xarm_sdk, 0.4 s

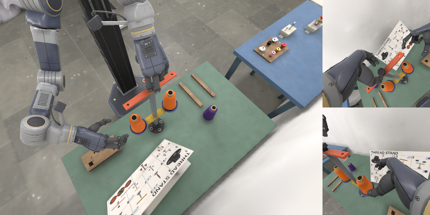R 533 -263 333, -10 72 -69, 99 16 2, 80, tips 15 -1 124, 23 94 126, 6 94 126, -10 40 66, -21 39 60. L 522 -90 478, -2 0 -100, -96 27 2, 39, tips 15 -20 124, 24 -74 125, 6 -74 125, -10 -40 66, -22 -39 60. Base. Camera 767 -222 900, -33 23 -92, 61 79 -1
right.set_servo_cartesian([533.4, -263.5, 332.5, 178.3, -46.4, 100.7])
right.set_gripper_position(710)
right.move_thumb(14.6, -1.1, 124.4)
right.move_index(23.4, 94.0, 125.6)
right.move_middle(6.0, 94.1, 125.6)
right.move_ring(-9.6, 39.8, 66.0)
right.move_little(-21.4, 38.9, 59.7)
left.set_servo_cartesian([521.7, -90.0, 478.0, 179.0, -0.3, -105.7])
left.set_gripper_position(342)
left.move_thumb(14.9, -19.9, 124.1)
left.move_index(23.6, -73.6, 125.3)
left.move_middle(6.4, -73.5, 125.2)
left.move_ring(-9.6, -40.4, 65.9)
left.move_little(-21.5, -38.7, 59.5)
base.move(0.0, 0.0, 0.0)

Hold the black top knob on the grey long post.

right.set_servo_cartesian([533.5, -263.3, 332.6, 178.3, -46.3, 100.7])
right.move_thumb(14.6, -1.0, 124.4)
right.move_index(23.4, 94.0, 125.7)
right.move_middle(6.0, 94.7, 125.6)
right.move_ring(-9.7, 39.7, 65.9)
right.move_little(-20.9, 39.0, 59.1)
left.set_servo_cartesian([520.7, -87.6, 453.3, 179.4, 0.1, -105.7])
left.set_gripper_position(308)
left.move_thumb(14.9, -22.9, 124.1)
left.move_index(23.6, -70.6, 125.3)
left.move_middle(6.4, -70.5, 125.1)
left.move_ring(-9.6, -40.4, 66.0)
left.move_little(-21.2, -38.8, 59.0)
base.move(-0.1, 0.0, 0.0)
